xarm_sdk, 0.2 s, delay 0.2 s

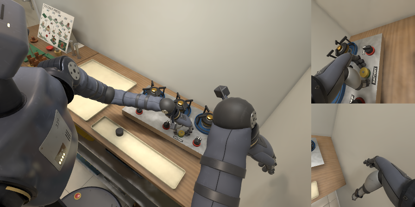R 607 -59 432, 0 0 -100, 100 0 0, 96, tips 15 -12 123, 21 106 124, 4 106 125, -13 107 122, -28 104 102. L 568 282 77, 0 0 -100, -100 -2 0, 43, tips 14 -18 124, 24 -76 126, 7 -76 125, -10 -41 64, -22 -39 59. Base. Camera 323 -285 871, 10 70 -71, 99 -6 9
right.set_servo_cartesian([607.4, -58.6, 432.1, -179.9, 0.0, 90.0])
right.set_gripper_position(850)
right.move_thumb(15.0, -12.0, 123.1)
right.move_index(21.1, 105.6, 124.2)
right.move_middle(4.0, 106.3, 125.3)
right.move_ring(-12.5, 106.7, 121.6)
right.move_little(-28.1, 104.4, 102.2)
left.set_servo_cartesian([567.8, 281.8, 77.2, 179.9, -0.1, -88.9])
left.set_gripper_position(383)
left.move_thumb(14.4, -17.6, 124.4)
left.move_index(24.0, -76.1, 125.7)
left.move_middle(6.6, -75.6, 125.3)
left.move_ring(-10.3, -40.8, 64.4)
left.move_little(-21.8, -39.2, 58.7)
base.move(0.0, 0.0, 0.0)

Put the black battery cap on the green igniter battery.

left.set_servo_cartesian([565.9, 281.6, 96.7, 179.8, -0.2, -89.0])
left.set_gripper_position(486)
left.move_thumb(15.4, -11.6, 124.4)
left.move_index(24.0, -82.1, 125.7)
left.move_middle(6.6, -81.6, 125.3)
left.move_ring(-10.3, -39.8, 65.7)
left.move_little(-21.5, -39.3, 58.9)
base.move(-0.1, 0.0, 0.0)
